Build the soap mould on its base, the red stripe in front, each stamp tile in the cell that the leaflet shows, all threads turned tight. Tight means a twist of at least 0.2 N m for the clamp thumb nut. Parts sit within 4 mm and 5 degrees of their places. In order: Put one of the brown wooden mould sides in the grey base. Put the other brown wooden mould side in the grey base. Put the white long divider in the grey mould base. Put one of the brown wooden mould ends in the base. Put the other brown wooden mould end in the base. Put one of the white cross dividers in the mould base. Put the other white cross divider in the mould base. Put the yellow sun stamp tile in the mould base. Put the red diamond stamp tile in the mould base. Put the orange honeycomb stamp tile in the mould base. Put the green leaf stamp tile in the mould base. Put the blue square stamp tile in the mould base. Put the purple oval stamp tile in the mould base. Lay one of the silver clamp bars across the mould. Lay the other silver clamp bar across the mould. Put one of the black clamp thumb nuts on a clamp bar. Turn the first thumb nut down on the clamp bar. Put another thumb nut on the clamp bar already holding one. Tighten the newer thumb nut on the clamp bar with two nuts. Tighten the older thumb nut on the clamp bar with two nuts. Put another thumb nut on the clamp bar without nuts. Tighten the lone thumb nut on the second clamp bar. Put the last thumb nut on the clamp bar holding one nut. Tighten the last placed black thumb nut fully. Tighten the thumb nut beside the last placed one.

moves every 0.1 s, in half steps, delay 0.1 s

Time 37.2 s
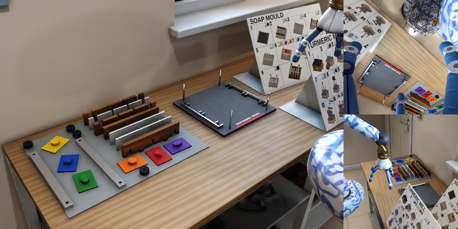C533 R611597475500600500432500426142t500418647i571541647m429541647e631498405

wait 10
B501503500
B504510500
B509519500
B513528500
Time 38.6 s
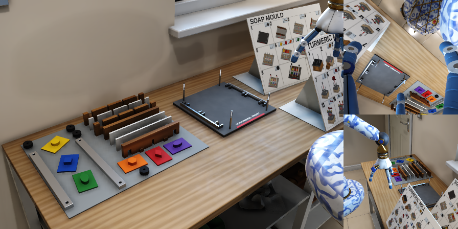C533 R608597474500600500432500426142t500418647i571541647m429541647e629498404

B517537500
B521546500
B524553500
B526557500
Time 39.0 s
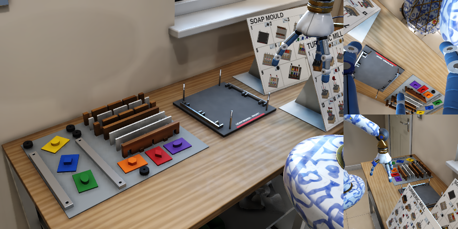C533 R591597467500600500432500426142t500418647i571541647m429541647e614498398

B527561500
B529563500
B529564500
B529563500
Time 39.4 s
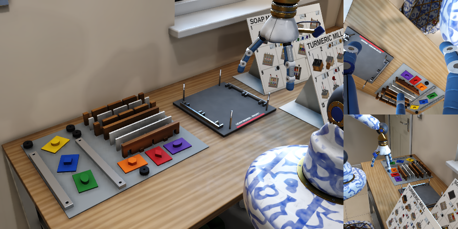C533 R565597456500600500432500426142t500418647i571541647m429541647e589498388

B527560499
B525555500
B522549500
B519543500
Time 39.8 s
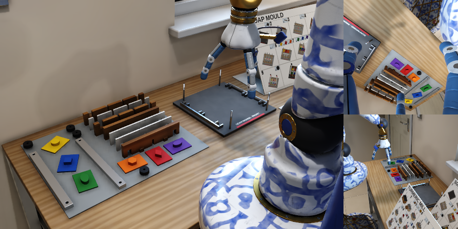C533 R543597447500600500432500426142t500418647i571541647m429541647e563498377

B516535500
B512525500
B507515500
hold
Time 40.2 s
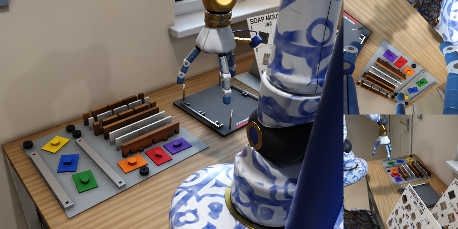C533 R527597440500600500432500426142t500418647i571541647m429541647e548498371

hold
hold
hold
hold
